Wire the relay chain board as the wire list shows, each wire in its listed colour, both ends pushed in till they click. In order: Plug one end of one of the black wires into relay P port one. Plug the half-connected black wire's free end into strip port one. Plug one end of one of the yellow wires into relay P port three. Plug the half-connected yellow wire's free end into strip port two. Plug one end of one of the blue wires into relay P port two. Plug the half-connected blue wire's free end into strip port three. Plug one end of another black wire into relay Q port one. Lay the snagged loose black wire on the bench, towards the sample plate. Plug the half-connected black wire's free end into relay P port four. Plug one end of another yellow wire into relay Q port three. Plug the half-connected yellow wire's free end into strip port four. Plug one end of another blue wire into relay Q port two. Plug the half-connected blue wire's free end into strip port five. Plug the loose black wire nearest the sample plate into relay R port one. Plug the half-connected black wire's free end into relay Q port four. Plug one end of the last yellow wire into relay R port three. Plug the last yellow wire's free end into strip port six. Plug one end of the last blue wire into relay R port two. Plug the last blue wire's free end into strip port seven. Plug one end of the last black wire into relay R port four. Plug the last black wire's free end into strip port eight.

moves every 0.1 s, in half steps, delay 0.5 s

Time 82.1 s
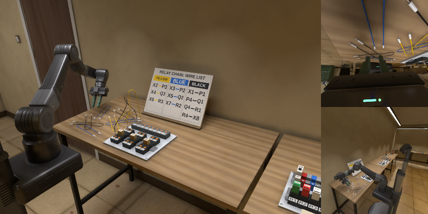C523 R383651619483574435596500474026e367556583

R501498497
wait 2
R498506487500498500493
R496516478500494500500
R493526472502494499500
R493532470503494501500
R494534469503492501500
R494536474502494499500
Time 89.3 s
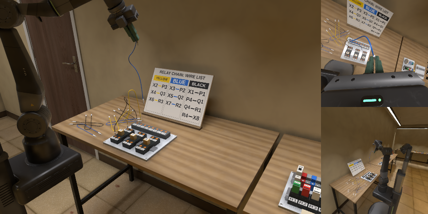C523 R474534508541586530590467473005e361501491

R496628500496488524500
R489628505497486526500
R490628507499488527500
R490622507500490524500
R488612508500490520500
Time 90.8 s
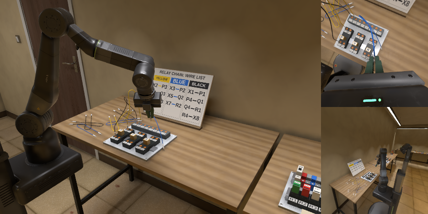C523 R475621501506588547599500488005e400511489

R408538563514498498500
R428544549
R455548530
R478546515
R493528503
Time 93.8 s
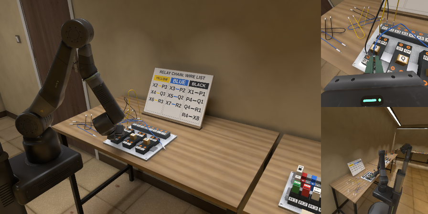C523 R434654529509566574599500488005e418521489

hold
hold
hold
R498508501
R498502501
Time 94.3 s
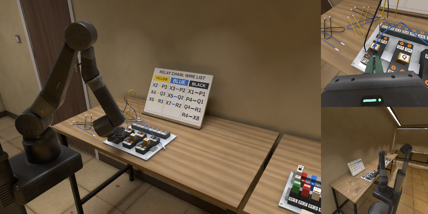C523 R434656529509565575599500488005e421524488

R496500502
R496496502
hold
hold
R498498501500500500510
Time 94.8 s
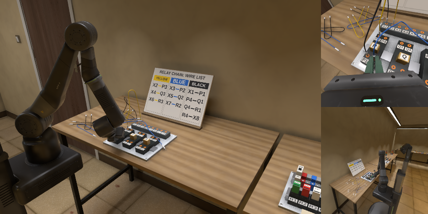C523 R434656528509566575599500488005e420523489

R498500501500500500509
hold
hold
hold
hold
hold
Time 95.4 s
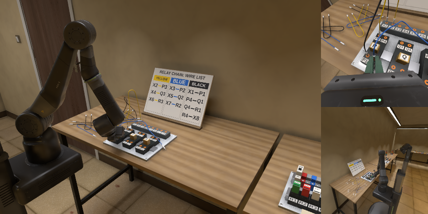C523 R434656529509567573599500488005e419522490

hold
R498480490
R500460480500498500516
R512444474494494501500
R529440473485490501500
R547448478471482500500
R558462486461474501500
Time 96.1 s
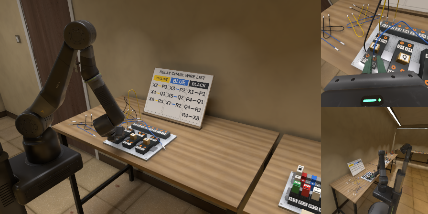C523 R434656528509567574599500488014e417521489

R564472494455470499500
R563478497454470497500
R561480498455470493500
R560480500454470491500
R560480500455470488500
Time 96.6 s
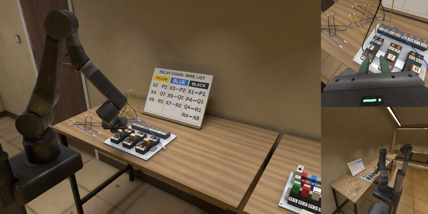C523 R442642522501578563600500499030e400511493

R561480498456470486500
R563480497458470482500
R564478499459470479500
R564478500464472480500
R560480500470478483500
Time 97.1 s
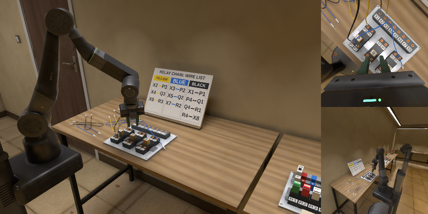C523 R459636521493597524596501527030e399512504

R537488498481488489500
hold
hold
hold
hold
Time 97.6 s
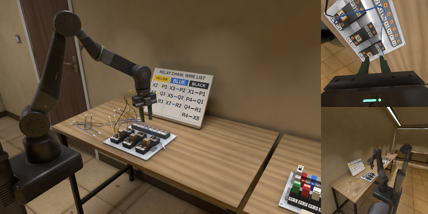C523 R476630520507599487586500551030e402515513

hold
hold
R496498497
hold
hold
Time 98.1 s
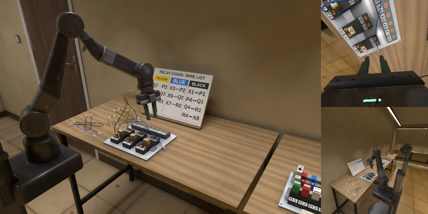C523 R480629520511598482584500554030e402515513

hold
R510518506492492502496
R524540513481484502500
R536558520470476501500
R542562524463474497500
R537558522472480498500
R527546516484488499500
R513524505
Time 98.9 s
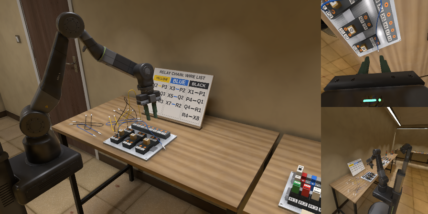C523 R481632521511597479582503557030e407518517

R503506501497498499500
R497498499499500498500
hold
hold
hold
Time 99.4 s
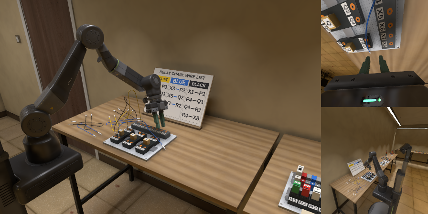C523 R491647526516590459571518568026e418531528

hold
R498496501
hold
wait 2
R499508483500500500496
R500518467
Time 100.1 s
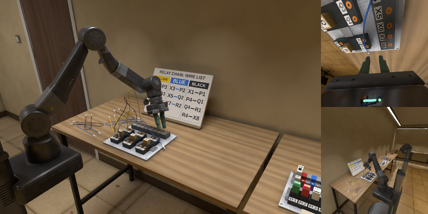C523 R491647526517589458571518568026e418531529

R501528455
R502536453
R500540453
R499540456502502499500
R498536468
R498532481
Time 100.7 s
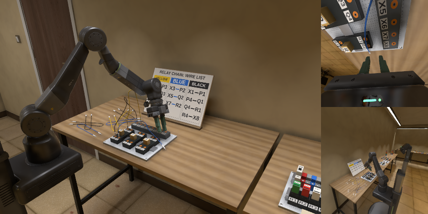C523 R491650520517589458571518568022e421532527

R498522492
R498512496
R497506499
hold
hold
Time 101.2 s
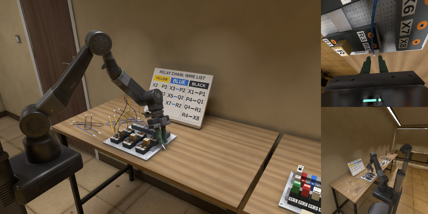C523 R492661511516590459572518567022e427536524

R497502499501500502478
hold
hold
hold
hold
hold
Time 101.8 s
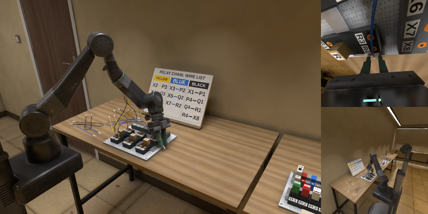C523 R492663510517590459572517567022e428537524

R496494500
R496486500
R496476500
R497466499
R498468501
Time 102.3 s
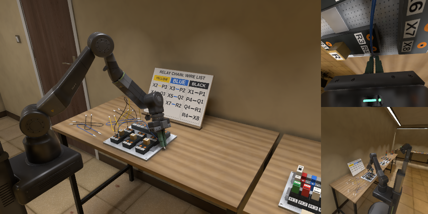C523 R492663510516590459572518567005e428538524

hold
hold
hold
hold
hold
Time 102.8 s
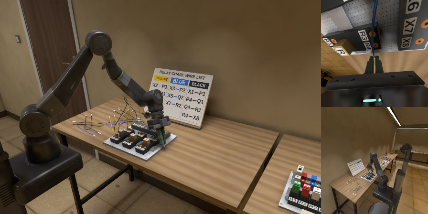C523 R492658510516590459572518567005e425534522

R494476507
R489452519504500503500
R481436534518500509500
R473432546531500519500
R467440557539502526500
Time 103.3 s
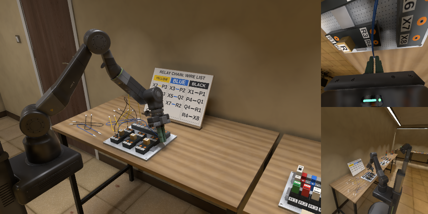C523 R492657510516590459572518567005e425534522

R464454568543504530500
R463470575544504532500
R461482576547504533500
R457494578547504533500
R456502580547504533500
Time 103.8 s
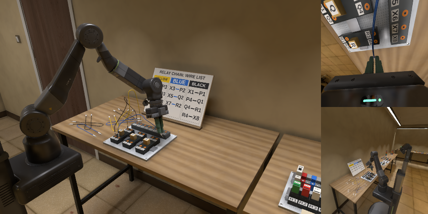C523 R488643519507596474570514570005e416525519

R454510586544506532500
R454518586541508529500
R460530574530506521500
R467538556520504515500
R478542533
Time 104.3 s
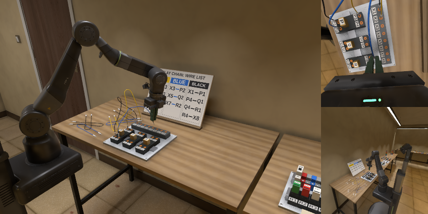C523 R477638539478597515570505571005e418526517

R489538514504502503500
R495522504
R498506501
hold
hold
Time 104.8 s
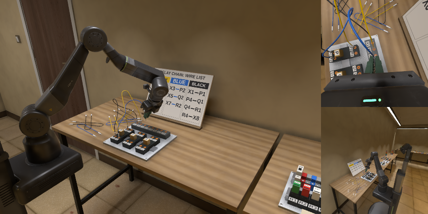C523 R468645558461582541573500569005e424532520

R499504498
R498510496
R498510496
R497508499
R497508499
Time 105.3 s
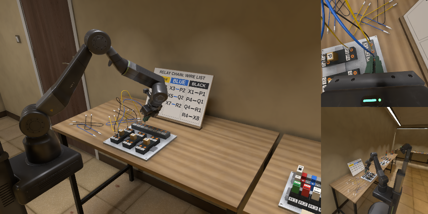C523 R467649559461582542573500568005e426534521

R497508499
hold
hold
R497502499
hold
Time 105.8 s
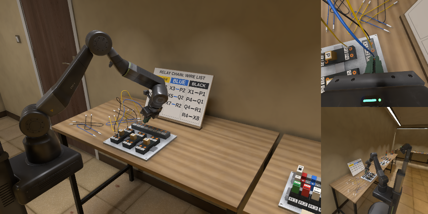C523 R467652559461582542573500568005e427536521

hold
R497508499
R497514499
R497516499
R497518499
R497520499
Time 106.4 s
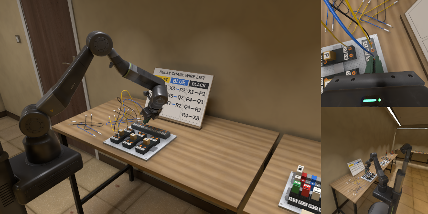C523 R467653559461582542573500568005e428536521

R497522499
hold
hold
hold
R497508499
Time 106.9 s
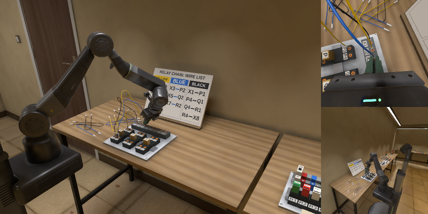C523 R467654559460581543573500568005e429537522

R497504499
R499500498
R499496498
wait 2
R499498498499500498510
R499500498
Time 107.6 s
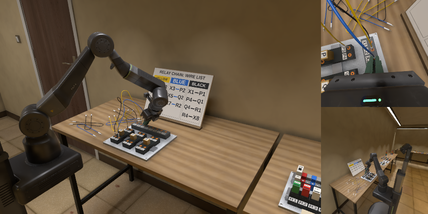C523 R467655559461582542573500568005e429537522

hold
hold
hold
hold
hold
hold
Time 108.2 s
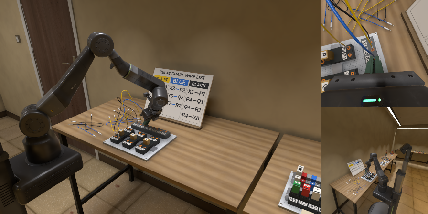C523 R467655559461582542573500568015e428537522

R504476494
R514452487
R532428478498508496500
R551418472493516494500
R571414468487524491500
R581414470484530490511
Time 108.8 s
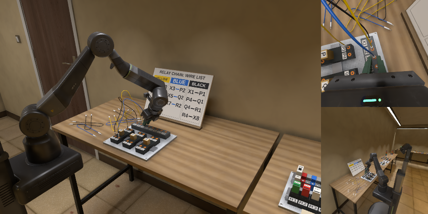C523 R468655558461582541573500568015e428536521

R561398480483536488500
R531382490481538487500
R496374500477542489500
R467380509474544492500
R432402521472546493500
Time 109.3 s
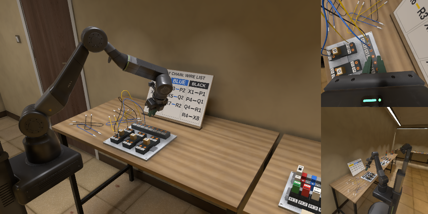C523 R482635552471587541582500557015e422529515

R404430532473546495500
R389462537472546498500
R386488539471546500500
R385504541471548505500
R385508541472548507500
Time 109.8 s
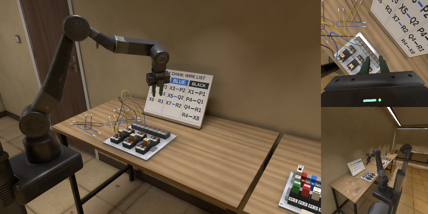C523 R484604551493596528597500522026e399513512

R384510540473550508500
R383508542472550511500
R383508542474550515500
R382510545475552518500
R382510545477552522500
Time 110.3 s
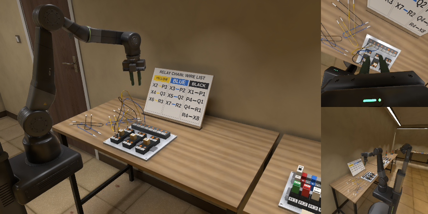C523 R454598562500600502598500479026e379507514

R382510545478552524500
R382510545481552525500
R380510546484550527500
R379512548487550528500
R381516548488550530500
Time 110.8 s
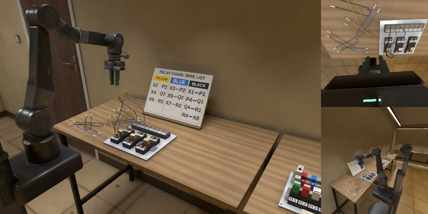C523 R422600573485597480577499437026e373508523

R385530546490550531500
R394550543494548529500
R412574537498546528500
R430596531499544527500
R453610522501542526500
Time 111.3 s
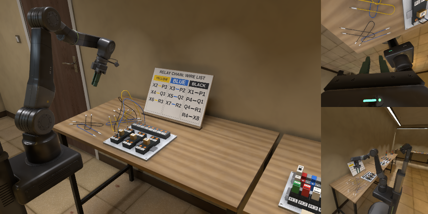C523 R390604586454586479541499409026e371510530

R470616516504538522500
R481610511504532518500
R484598508505526515500
R487580506504516509500
R490562502502508504500
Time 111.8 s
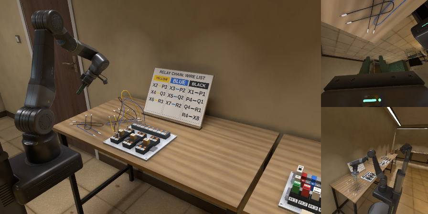C523 R366623596429571499501499400026e374516541

R494534501
hold
hold
hold
hold
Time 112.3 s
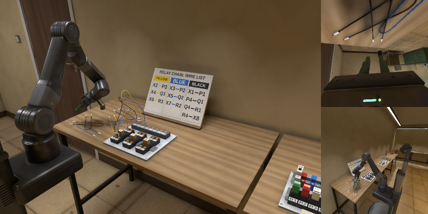C523 R360649598422560517478500402026e383529557

hold
hold
R502500499
hold
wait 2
R482516500500502500493
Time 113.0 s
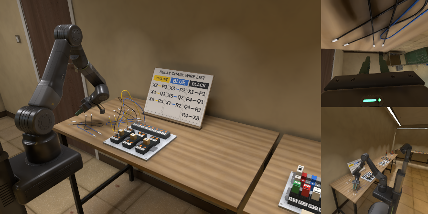C523 R360652599422560518478500403026e383530558

R466534503499504498500
R461544505
R467542505501504497500
R479534501
R488526499
R496518500
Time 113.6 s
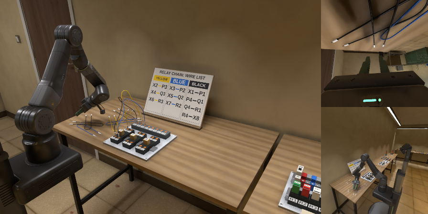C523 R358655599422560518477500403026e382532560

R499512498
hold
hold
R499500498499500498481
hold
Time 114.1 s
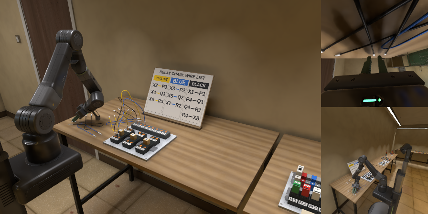C523 R351664600424561520475500403019e381538567

R499500498500500500500
hold
hold
hold
R499498498
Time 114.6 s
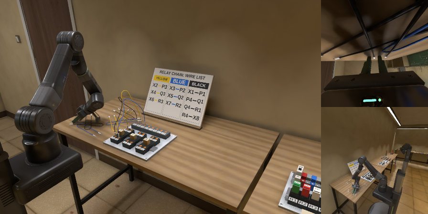C523 R351665600424562520475500403019e381538567

R499492498
R499482498
R499470498
R499466498
R499476498
hold
